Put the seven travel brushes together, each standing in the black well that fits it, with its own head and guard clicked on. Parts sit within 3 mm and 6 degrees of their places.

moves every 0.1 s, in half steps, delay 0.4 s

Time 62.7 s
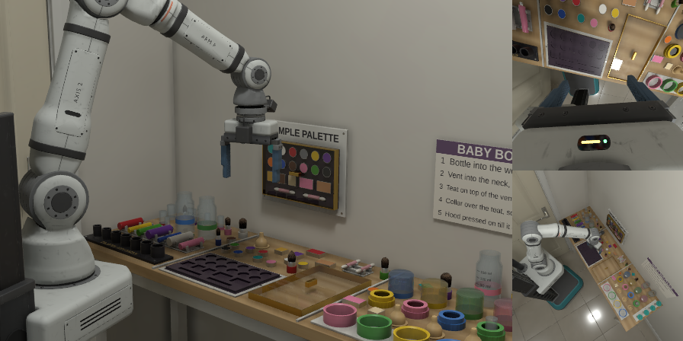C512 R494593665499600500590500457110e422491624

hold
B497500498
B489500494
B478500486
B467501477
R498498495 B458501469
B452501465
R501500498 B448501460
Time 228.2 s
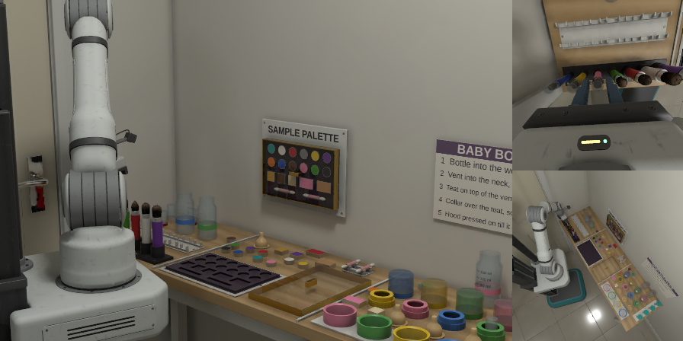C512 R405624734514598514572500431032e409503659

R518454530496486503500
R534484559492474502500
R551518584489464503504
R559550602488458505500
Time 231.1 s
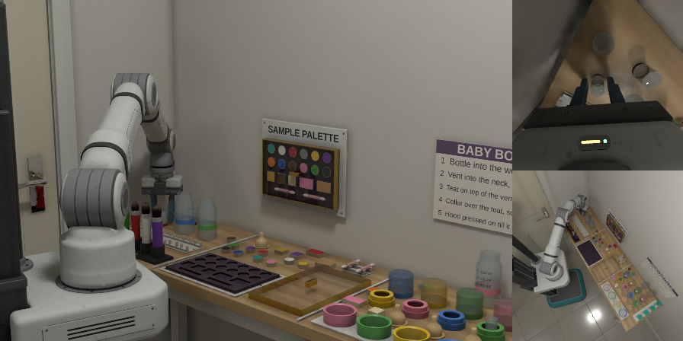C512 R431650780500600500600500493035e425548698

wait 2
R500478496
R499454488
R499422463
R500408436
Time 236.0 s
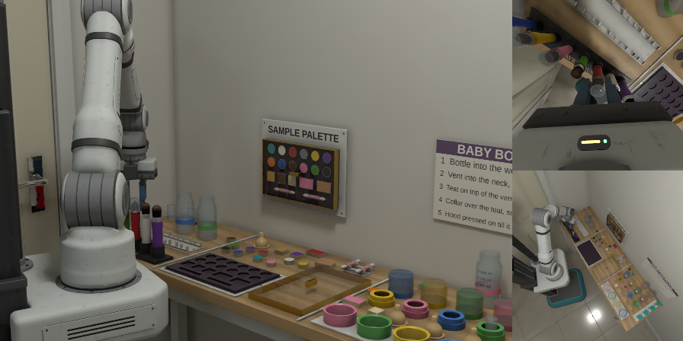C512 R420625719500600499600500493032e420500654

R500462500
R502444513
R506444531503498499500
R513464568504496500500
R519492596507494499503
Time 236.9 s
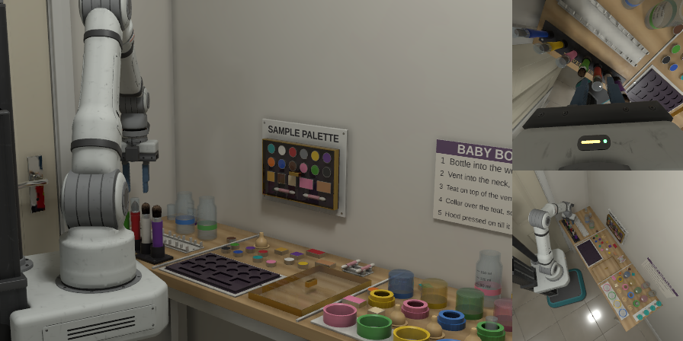C512 R422613729500600502600500495035e421500655

R524556624512492499500
R524556624512492499500
R524554621512492499500
R523552619512492499500
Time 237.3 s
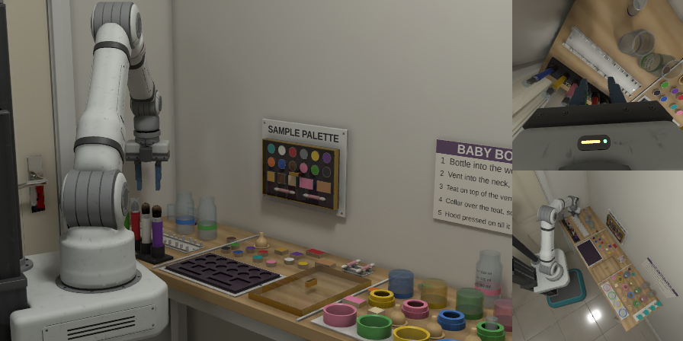C512 R427621754499600508600501501038e423514673

R520546603509494500500
R517538586507496499500
R512526563507496499500
R506518540
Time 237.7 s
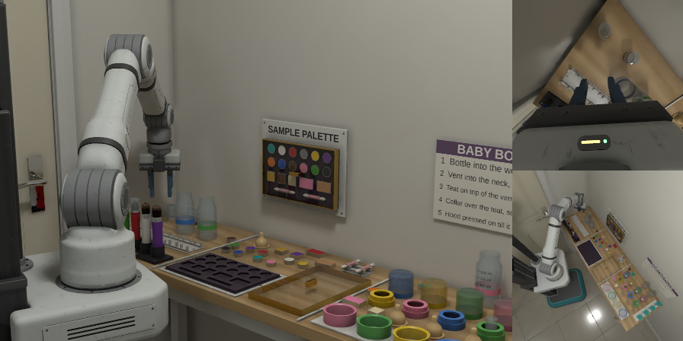C512 R432632779498599515600501506038e426533689

R503508520
hold
hold
hold
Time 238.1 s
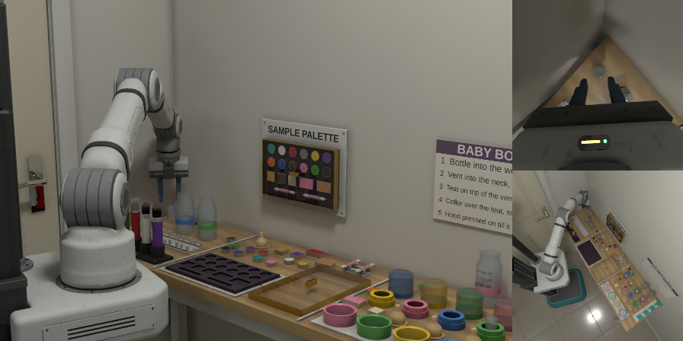C512 R434639794498598519600500509038e428546697

hold
R498522499502498501500
R499542497
R501550498
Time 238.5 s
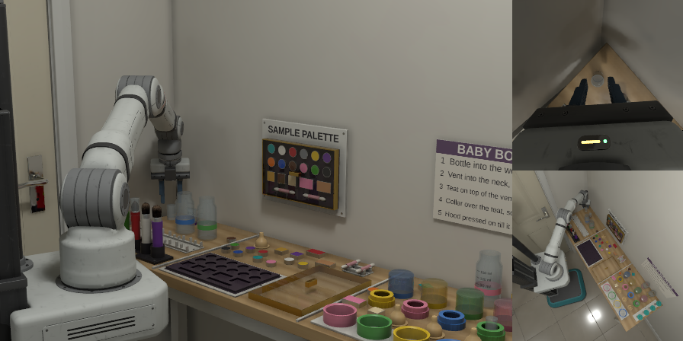C512 R435640796498598520600500510038e428549698

R500540500
R500522500
R498508499
hold
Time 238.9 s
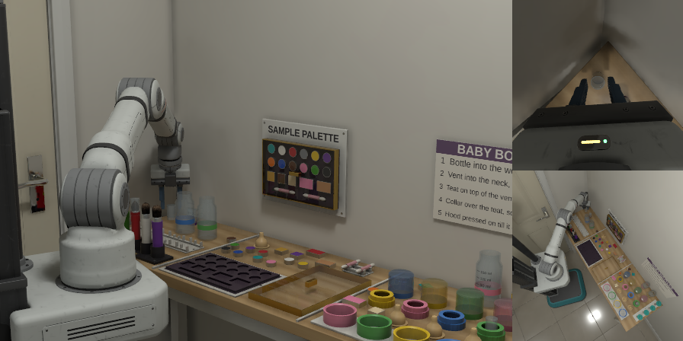C512 R435645796497598520599501511038e428551699

R500500500500500500481
R500500500
hold
hold
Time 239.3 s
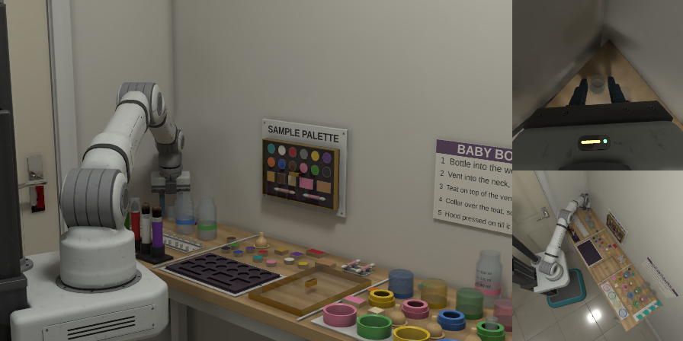C512 R435649796497598520599501511038e428554700

R500498500
R500498500500500500493
hold
hold
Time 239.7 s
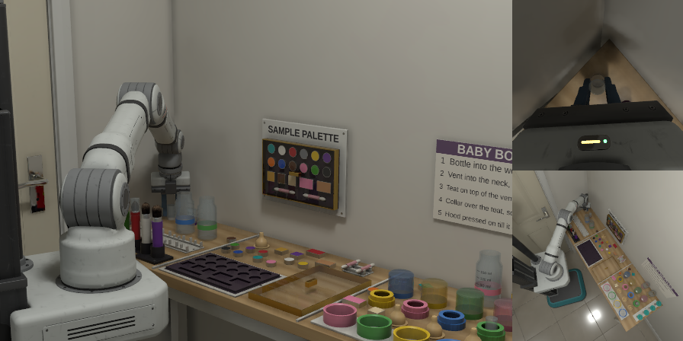C512 R435649796497598520599501511026e428554700

R500500500
R500498500
R500486496
R499470486501498498500
R497454460501490498500
R493446428500484500500
R492438400499478502500
R491436382499474502500
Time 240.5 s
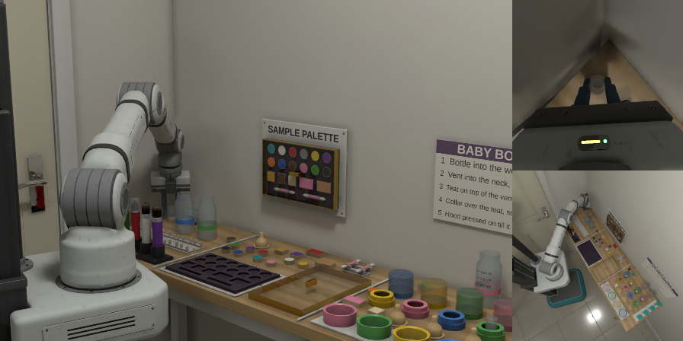C512 R435648796497598520599501511026e428551698

R490438374498470499500
R489442372498470499500
R490442370498470499500
R490442370497470501500
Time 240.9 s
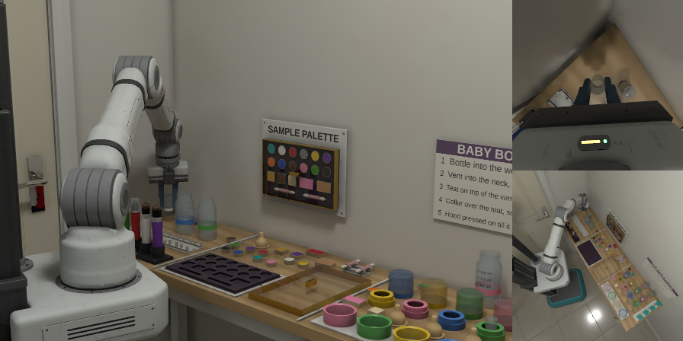C512 R434638783495598521598500521026e428535690

R488444369497470501500
R487446371499470502500
R489450372500470500500
R489454376498470499500
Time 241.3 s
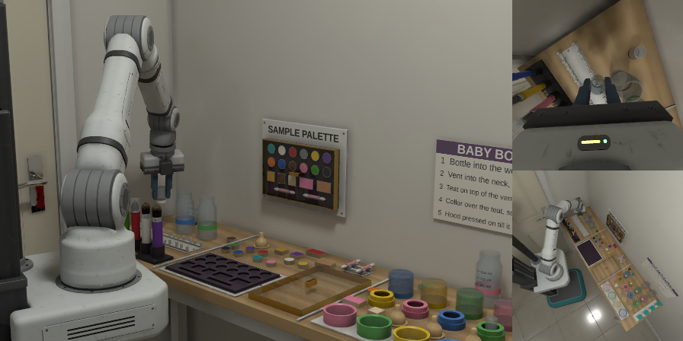C512 R432626757492598520592500540026e428513671

R489470392497474501500
R493486415497478501500
R497506446498484499500
R498518474498490499500
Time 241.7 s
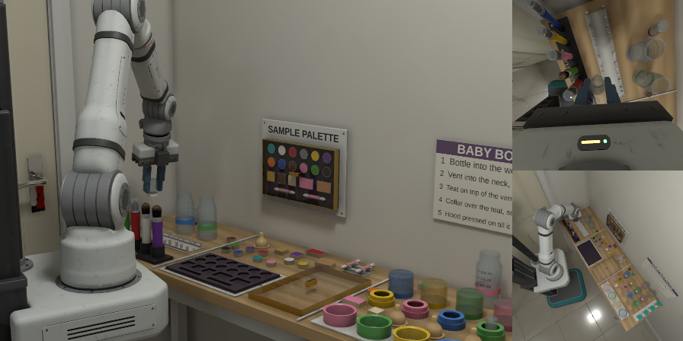C512 R430615731487598518581500559026e426498649

R499516493
hold
hold
hold
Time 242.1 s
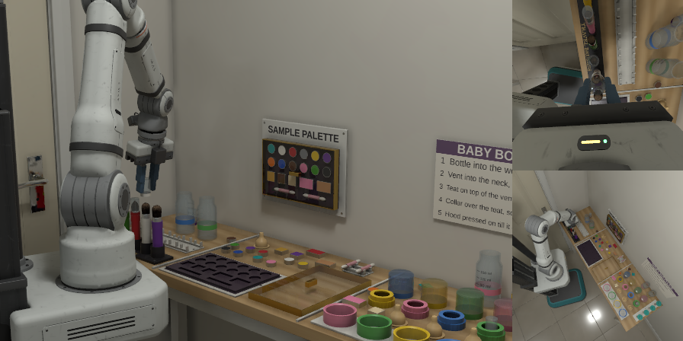C512 R428611713485598515571500570026e425492635

hold
R499514502
R499530502
R502540501
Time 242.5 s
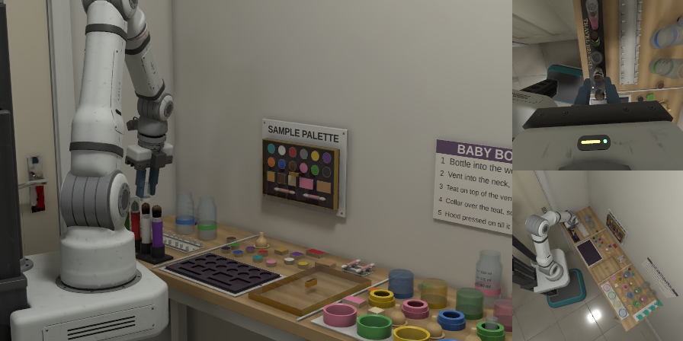C512 R428613712485598514570501572026e425492636

R502540501
R501534498
R498528499
R500522500
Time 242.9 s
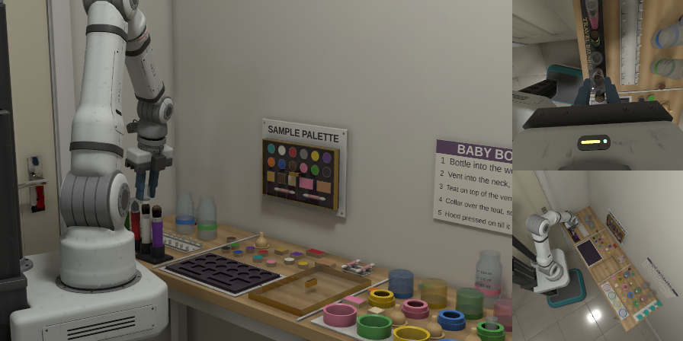C512 R428617712485598514570501572026e426494640

R500518500
R500516500
R500524500
hold
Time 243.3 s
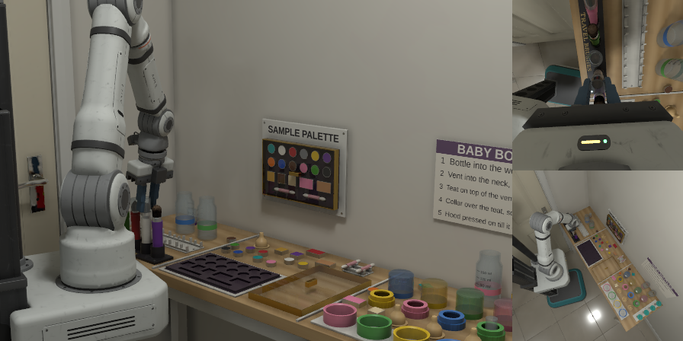C512 R428624712485598514570501572026e426495644

hold
R500506500
R500492500
R500490500
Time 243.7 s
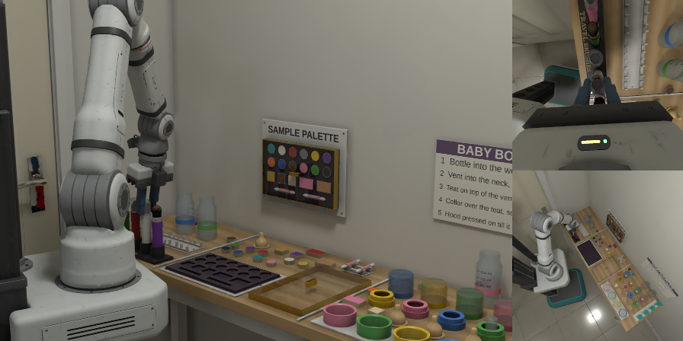C512 R428624712484598515570500572026e427496645

hold
hold
hold
hold
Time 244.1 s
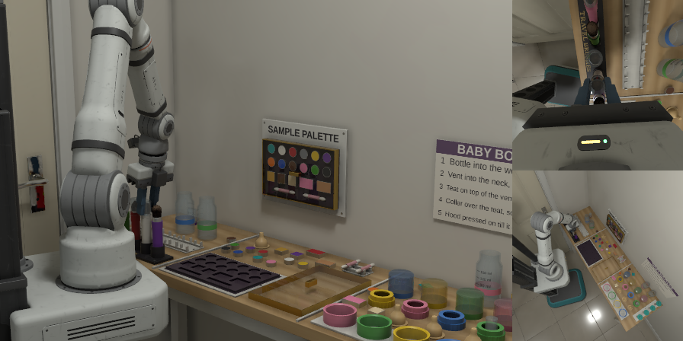C512 R428624712484598514570501572026e426495644

hold
R500502500
R500506500500500500512
R500506500
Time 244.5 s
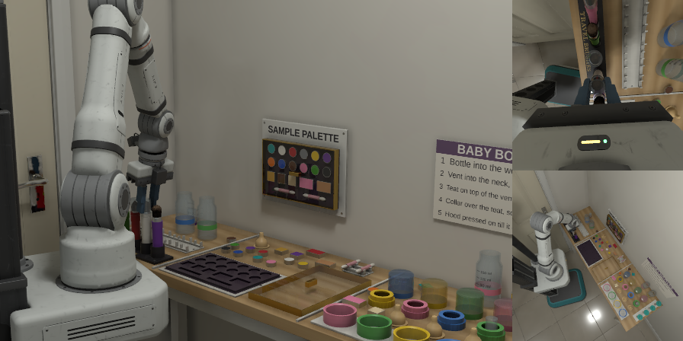C512 R428623712485598514570501572026e426495644

hold
hold
hold
hold
R500480500
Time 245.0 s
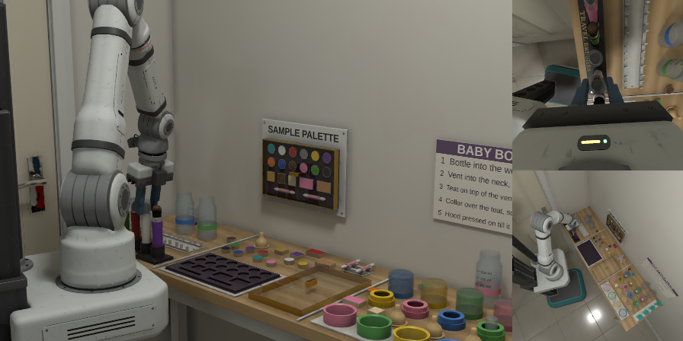C512 R428624712485598514570501572038e427495644

R500460500
R500448500
R502450508500502500500
R516462534498512499500
